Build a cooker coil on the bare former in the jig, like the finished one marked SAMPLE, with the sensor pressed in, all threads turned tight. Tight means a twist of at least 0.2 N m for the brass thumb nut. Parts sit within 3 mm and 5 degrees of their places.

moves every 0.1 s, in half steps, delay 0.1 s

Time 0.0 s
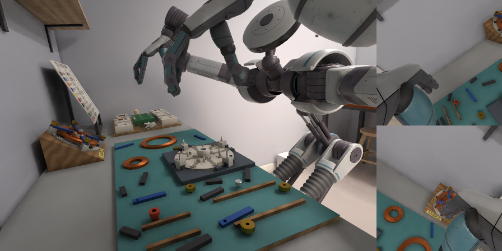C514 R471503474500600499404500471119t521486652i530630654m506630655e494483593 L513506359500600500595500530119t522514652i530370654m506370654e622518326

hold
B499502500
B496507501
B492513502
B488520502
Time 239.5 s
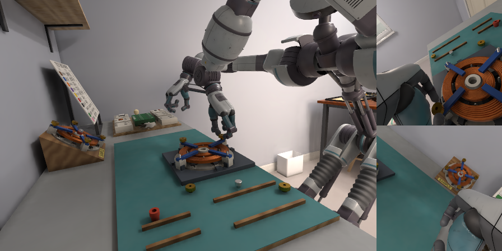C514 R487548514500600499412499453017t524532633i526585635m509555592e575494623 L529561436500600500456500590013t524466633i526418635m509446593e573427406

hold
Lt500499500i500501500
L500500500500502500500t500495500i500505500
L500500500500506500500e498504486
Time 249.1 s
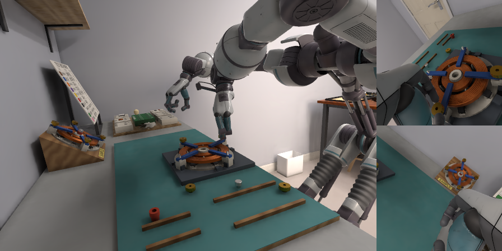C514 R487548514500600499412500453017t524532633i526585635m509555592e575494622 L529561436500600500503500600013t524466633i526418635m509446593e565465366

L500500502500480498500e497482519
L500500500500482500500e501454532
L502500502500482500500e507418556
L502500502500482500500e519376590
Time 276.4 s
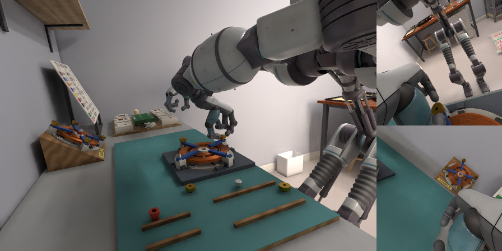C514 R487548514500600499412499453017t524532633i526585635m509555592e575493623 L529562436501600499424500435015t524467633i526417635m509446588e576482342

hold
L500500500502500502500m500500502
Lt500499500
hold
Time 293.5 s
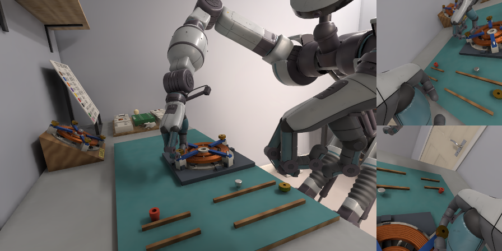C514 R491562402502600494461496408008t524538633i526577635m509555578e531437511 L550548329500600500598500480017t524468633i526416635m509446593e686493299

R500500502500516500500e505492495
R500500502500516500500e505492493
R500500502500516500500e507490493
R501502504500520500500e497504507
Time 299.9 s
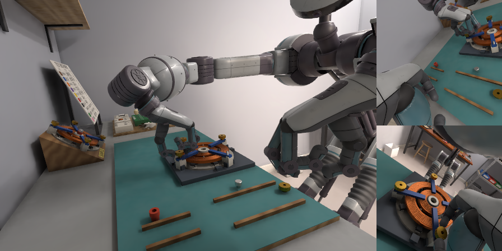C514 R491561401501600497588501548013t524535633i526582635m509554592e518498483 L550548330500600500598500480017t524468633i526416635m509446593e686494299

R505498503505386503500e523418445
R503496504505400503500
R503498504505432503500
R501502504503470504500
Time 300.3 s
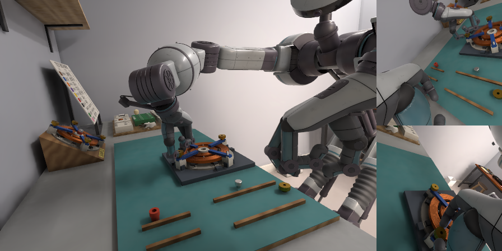C514 R492561402501600499538500592013t524535633i526582635m509554592e521487477 L550547330500600500598500480017t524468633i526416635m509446593e686493299

hold
hold
hold
hold
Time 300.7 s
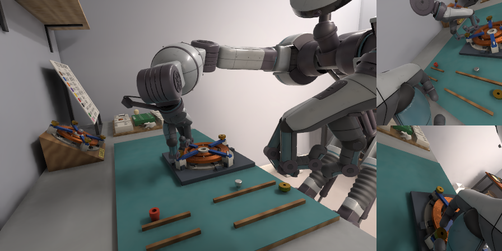C514 R492561402500600500535500594013t524535633i526582635m509554592e521486477 L550548330500600500598500480017t524468633i526416635m509446593e686493299

hold
R500498500i500498500
R500496498500502498500i500495500
R500498498502506498500e505492493
R500500500502514500500i500495500
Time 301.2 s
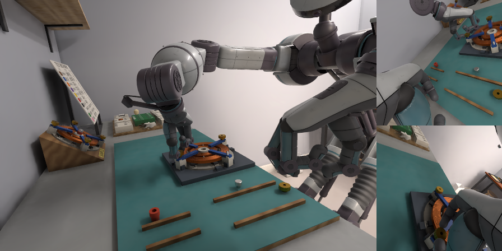C514 R492561402500600500536500593011t524535633i526579635m509554592e522486476 L550547330500600500598500480017t524468633i526416635m509446593e686493299

R500500498500534500500t500502499i500499499
R497498496500556500500t501506498i501496498m500500497
R498502498500586500500t501509497i501493496m500499496e492526513
R497502496500608500500t501509497i501492496
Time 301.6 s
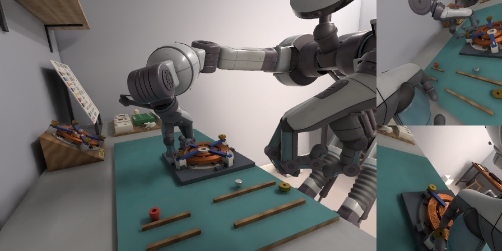C514 R492561401500600500562500578009t524537632i526578635m509554591e521489477 L550547330500600500598500480017t524468633i526416635m509446593e686494299

R496500499500618500500i502491497m500500496e478520560
R496502499500620498500m500500496e473514584
R496502501498620498500t501508498m500500496e470504610
R496502501498620498500i501491496m500500496e473498628
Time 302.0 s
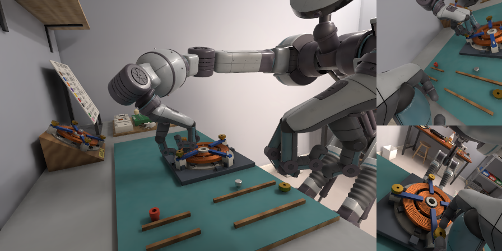C514 R492560401499600502600501505007t524538632i527577635m509554586e516492492 L550547330500600500598500480017t524468633i526416635m509446593e686494299

R494502503498620500500m500500496e481484641
R496504503496620501500e489472644
R497504505496614499500m500501497e499462630 Le500500500
R499504504496606499500
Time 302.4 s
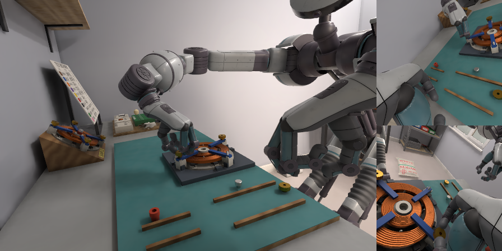C514 R491560401499600502569502428007t524537633i526577635m509554581e514485518 L550547330500600500598500480017t524468633i526416635m509446593e686494299

R499504504496594501500e512432575
R501504504496582501500m500501498
R501504504496576501500e527394516
R500504502498566502500
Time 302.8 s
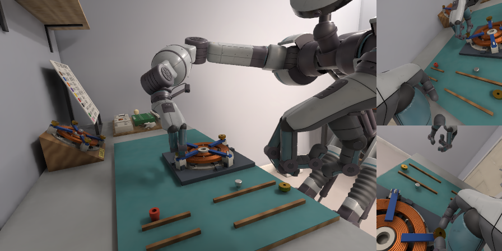C514 R490560401501600501511501401008t524537633i526577635m509555579e518468528 L550547330500600500598500480017t524468633i526416635m509446593e686494299

R502504502498546502500
R502504502498530502500
R500506502500524500500e528430461
R500506502500524502500
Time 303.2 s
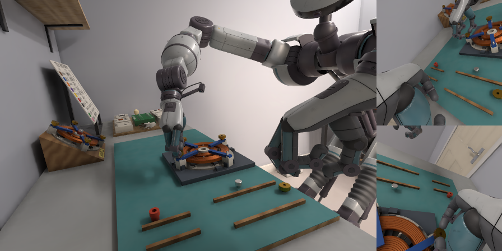C514 R490560402501600500479500402008t523537633i526577635m509556578e524451522 L550547330500600500598500480017t524468633i526416635m509446593e686494299

R500504502500524502500
R502504502502522502500
R500506502502522502500e542438436
R501506504502524502500e533454454
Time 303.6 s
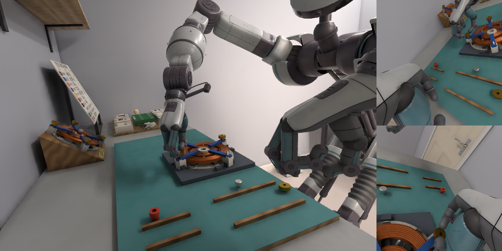C514 R490560402501600500463500407008t524537633i526577635m509556578e531437510 L550548330500600500598500480017t524468633i526416635m509446593e686494299

R501504504502524502500e518476475
R501506504502524502500e513482482
R501506504500528500500e511486482
R502506502500534500500e501498496
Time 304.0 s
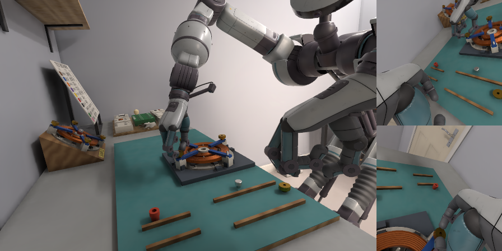C514 R490560402501600500447500415008t524538633i526577635m509556578e534433507 L550547330500600500598500480017t524468633i526416635m509446593e686494299

R502506502502536502500e488518512
R500506502502534502500e478532524
R500504502500534502500e479530520
R500506502500534502500
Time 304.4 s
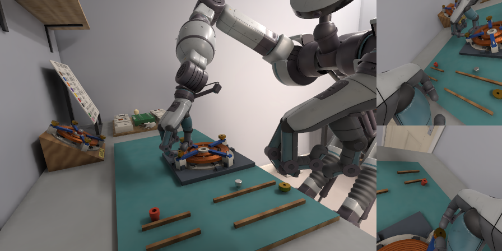C514 R490560402501600500427501432008t524538633i526577635m509556578e531437510 L550547330500600500598500480017t524468633i526416635m509446593e686494299

R502506502502550502500
R503506504502580502500e512494437
R502506502502602502500e521490407
R504506501504608501500
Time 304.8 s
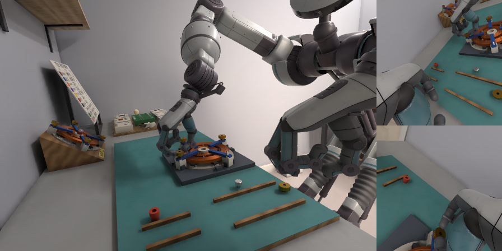C514 R491560402501600499404500471008t524538633i526577635m509556578e533437500 L550547330500600500598500480017t524468633i526416635m509446593e686494299

R504506499504606501500e498536415
R504506499504604501500e463588449
R504506499504604501500e448622466
R502506500504610499500
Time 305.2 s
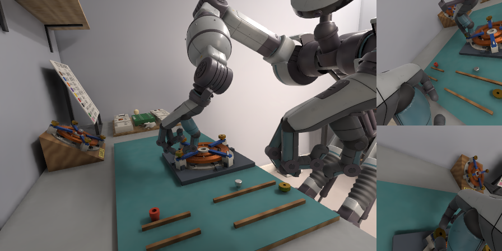C514 R491560402500600498411501545008t524538633i526577635m509556578e527451489 L550547330500600500598500480017t524468633i526416635m509446593e686494299

R502506498504614499500
R503504495506602499500
R502506498506578499500
R502506498504546499500
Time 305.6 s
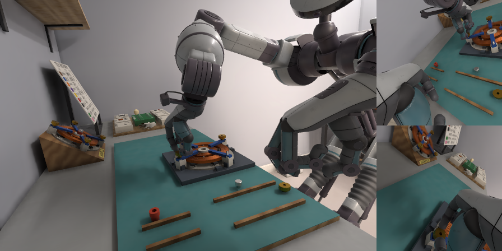C514 R492560402500600499466501594008t524538633i526577635m509556578e526464478 L550548329500600500598500480017t524468633i526416635m509446593e686494299

R500506500502520500500
hold
hold
R500500500500500500500
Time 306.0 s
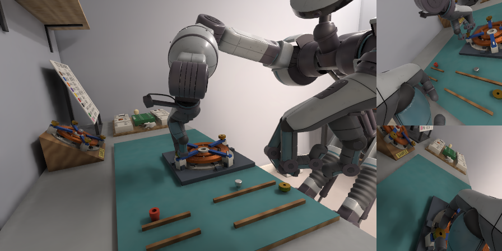C514 R492560402500600500480500598008t524538632i526577635m509556578e526466476 L550547330500600500598500480017t524468633i526416635m509446593e686494299

hold
hold
Rt502510497i502490496
hold
R500504500502496500500t501505498i501495498
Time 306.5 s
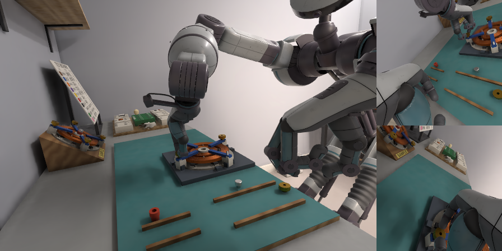C514 R492560402500600499480501598008t524538633i527577636m509556578e526465476 L550547330500600500598500480017t524468633i526416635m509446593e686494299

R498506500502488500500t500499500i500500499
R498506502502472498500
R498506502500450498500t500499500i500501500
R498504502500424500500t500499500i500501500e497464543
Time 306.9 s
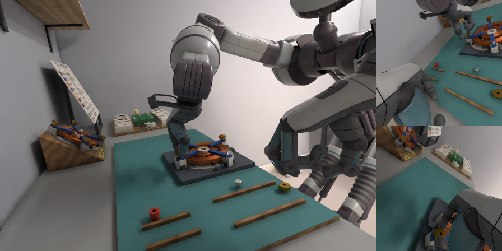C514 R492561402501600500461500592010t524537633i526579635m509556578e526464479 L550548330500600500598500480017t524468633i526416635m509446593e686494299

R499502504498400500500t500498500i500501500e482478576
R499500504498386498500t499497500i499502500e462514616
R497500505498380498500
R494500503496380501500t499500500
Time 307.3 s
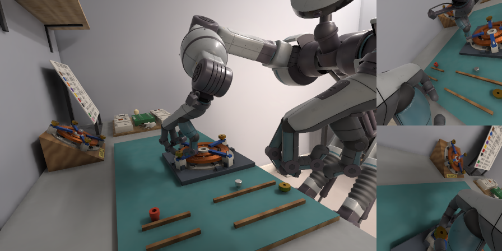C514 R491561403501600501408501539014t524534633i526581635m509556578e521463498 L550547330500600500598500480017t524468633i526416635m509446593e686494299

R496500501496380501500t500501500m500499503e486496626
R498500500496386499500m500499507
R498498500496394499500e494512609
R496498501496404499500m500500506
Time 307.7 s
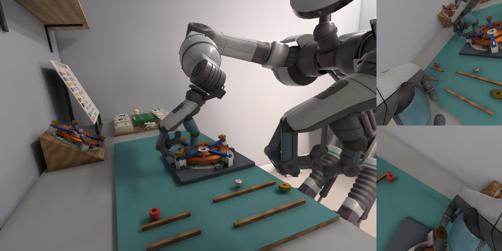C514 R491561402500600502408501460013t524535633i526581636m509554584e519464520 L550547330500600500598500480017t524468633i526416635m509446593e686494299

R498498500496418499500m500500506e499514569
R498500500495430497500m500500506
R498500498495436497500e500512536
R498500498496440499500
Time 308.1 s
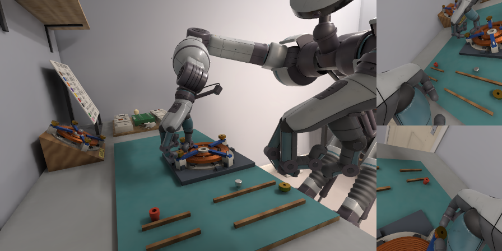C514 R491561402500600501442501419013t524535633i526581636m509554591e519466531 L550547330500600500598500480017t524468633i526416635m509446593e686494299

R498498498496442499500
R498500498498444498500t501500501m500500501e486566527
R498500498498444498500
R498502500500444498500
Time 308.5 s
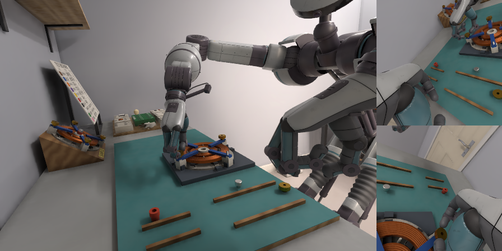C514 R490561402499600500479500402013t524535633i526581636m509554592e517477535 L550547330500600500598500480017t524468633i526416635m509446593e686493299

R498502498500440498500m500500501
R499500496500434498500e489574484
R499500496499430496500
R501500496500424498500e491558449
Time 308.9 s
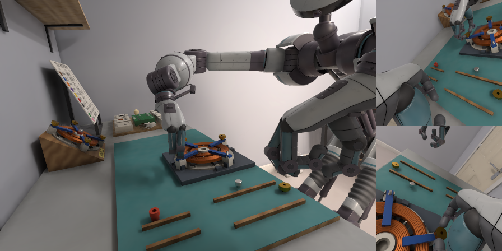C514 R490561402499600500525500403013t524535634i526581636m509554593e514492532 L550548330500600500598500480017t524468633i526416635m509446593e686494299

R501500496500414498500
R501500496500404498500e496540403
R504502497502392498500
R503500495502384500500e510512363
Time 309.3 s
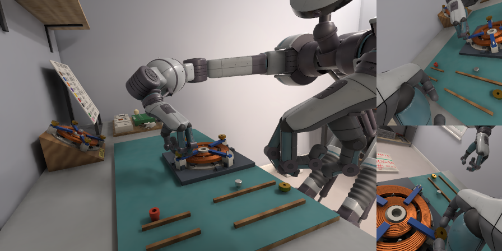C514 R491561401500600499580499440013t524535634i526581636m509554593e513501515 L550548330500600500598500480017t524468633i526416635m509446593e686494299

R503500495504382499500
R504498497504380501500e523488356
R506500499504380501500
R504498501505382503500e527470396
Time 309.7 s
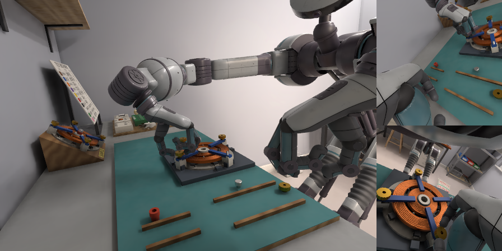C514 R491561401501600498598500521013t524535634i526581636m509554593e517501488 L550548330500600500598500480017t524468633i526416635m509446593e686494299

R504496501505384503500e529434418
R502496502505386503500e526420439
R503496504504404501500e518436463
R501500504504428501500
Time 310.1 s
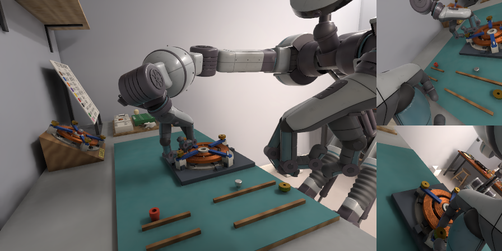C514 R492561401501600499554500584013t524535634i526581636m509554593e521489476 L550548330500600500598500480017t524468633i526416635m509446593e686494299

R498500502503460504500
hold
hold
R500500500500500500500
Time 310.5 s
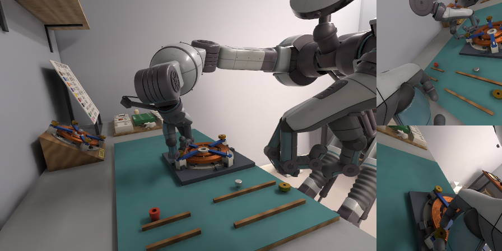C514 R492561402500600500539500592013t525534634i526581636m509554593e521486476 L550547330500600500598500480017t524468633i526416635m509446593e686494299

hold
hold
Rt499501500i500498500
R498500500500502500500t500505500i501495500
R498500500500506500500i501495500e501496496
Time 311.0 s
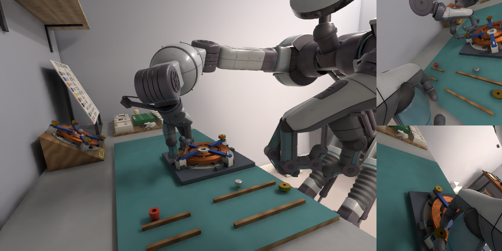C514 R492561402500600500539500592011t524535634i526580636m509554593e521487476 L550547330500600500598500480017t524468633i526416635m509446593e686494299

R500500500500514500500t500499500i500499500
R500500500500534500500t500502498i500497498m500500499
R498502500500558500500t501506496i501493496m500499496e494522503
R498500498500584500500t502510496i502491496
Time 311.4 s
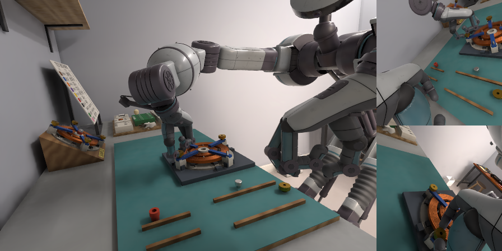C514 R492561402500600500560500580009t524536633i526578635m509554591e521488476 L550548330500600500598500480017t524468633i526416635m509446593e686494299

R497500496500606500500m500500496e486522539
R496498499500618500500t501509497i501491496m500500496
R494498499500620500500m500500496e474510585
R494500501498620498500i501491496m500500496e472500614
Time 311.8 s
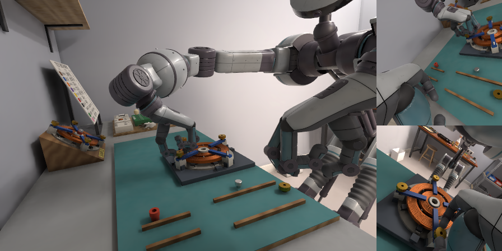C514 R491561401499600502599501513007t524538632i526578635m509554586e517492487 L550548330500600500598500480017t524468633i526416635m509446593e686494299

R496500501496620499500m500500496
R496500503496620499500e479488641
R496500503496620499500m500500496e488472638
R496500503496614501500 Le500500500
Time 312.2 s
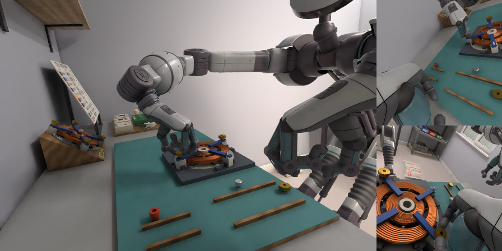C514 R491561401499600502575502434008t524538632i526577635m509554582e514488513 L550548330500600500598500480017t524468633i526416635m509446593e686495299

R497500505496606501500
R499500504496592501500m500502499
R499502504496580501500e519418543
R500502502496574501500
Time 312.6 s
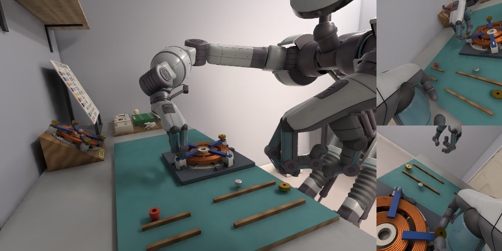C514 R490561402500600502516501401008t524538632i526578635m509556579e517473528 L550548330500600500598500480017t524468633i526416635m509446593e686494299

R500502502498566500500e536378482
R500502502498548500500
R500502502500532502500
R500502502500524502500
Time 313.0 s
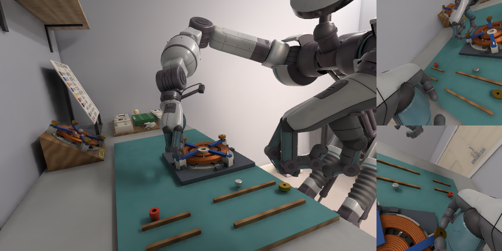C514 R490561402501600500479500402009t523538632i526577635m509556579e523453523 L550548330500600500598500480017t524468633i526416635m509446593e686494299

R500502502500524502500
R500502502500524502500
R498502502500524502500
R499502504502524500500e537444443
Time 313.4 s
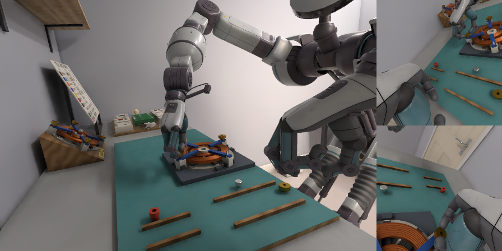C514 R490561402500600500463500407009t524538632i526577635m509556579e530438512 L550547330500600500598500480017t524468633i526416635m509446593e686494299

R499502504502524500500e523468466
R499502504502524502500e513482482
R501502504500526502500e512484484
R501502504500532502500e507492491
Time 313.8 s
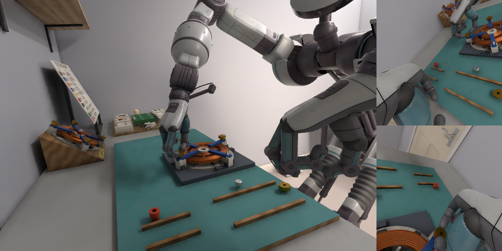C514 R490561402500600500447500415008t524538632i526578635m509556579e534433507 L550548330500600500598500480017t524468633i526416635m509446593e686494299

R500502502500536500500e491512510
R500502502500536500500e478530526
R498502502500536502500e474536529
R498502502500538502500t503508498m500500499
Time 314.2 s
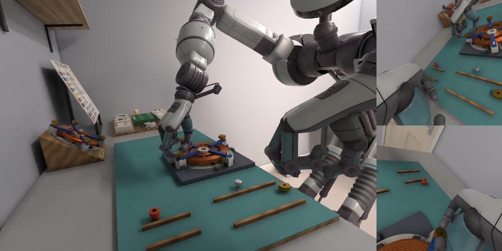C514 R491561402500600500427500432008t524538632i526578635m509556579e531437510 L550547330500600500598500480017t524468633i526416635m509446593e686494299

R500502502502544502500
R500502502502568500500
R502502502502594500500e515494422
R502502502502606502500e523492397
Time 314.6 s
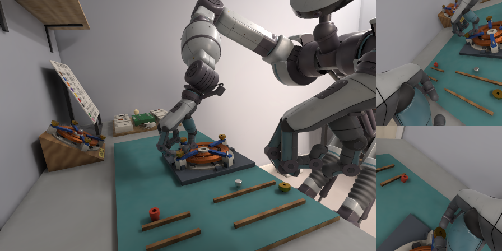C514 R491561403501600499404501474008t526538633i526577635m509556578e531438502 L550547330500600500598500480017t524468633i526416635m509446593e686494299

R504502499503606504500e513514405
R504502497503606504500e476568441
R504504497504604501500e448620466
R502504500504606499500e457618459
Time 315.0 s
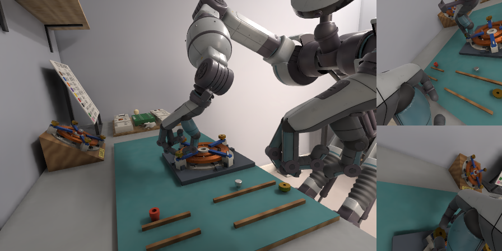C514 R491561403499600499412500548008t525538633i526577635m509556578e528450490 L550547330500600500598500480017t524468633i526416635m509446593e686494299

R502504498504612497500
R503504495504608499500
R501504496504588499500e505546442
R499504496502560498500
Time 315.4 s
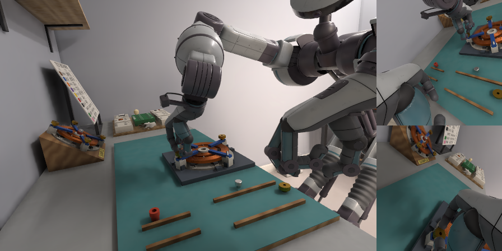C514 R492561402499600500467500594009t525537633i526577635m509556578e526464478 L550548329500600500598500480017t524468633i526416635m509446593e686494299

R500502498502530498500
hold
hold
R500500500500500500500
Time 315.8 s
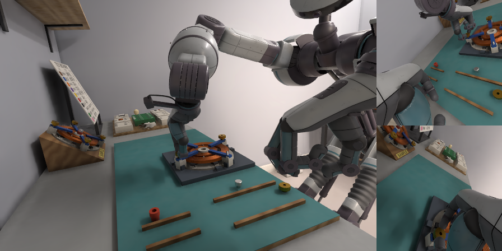C514 R492561402500600500480500598009t525537633i526577635m509556578e526466476 L550547330500600500598500480017t524468633i526416635m509446593e686494299

hold
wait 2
Rt501508496
R498502500500492500500t500504498i500496498
R498504500502482498500t500499500i500499500
